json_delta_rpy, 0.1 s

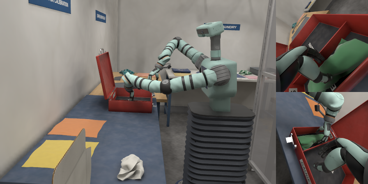R 433 -138 176, -8 -3 -100, 89 44 -8, 23, tips 12 21 104, 18 57 105, 3 58 105. L 586 -33 56, 0 5 -100, 5 100 5, 43, tips 12 -12 104, 18 -67 105, 4 -69 105. Base. Camera 457 1657 528, 5 -97 -23, -100 -6 4

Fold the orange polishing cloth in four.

{"left": {"position": {"x": -0.2, "y": 1.1, "z": 7.0}, "grip": 0.53}}
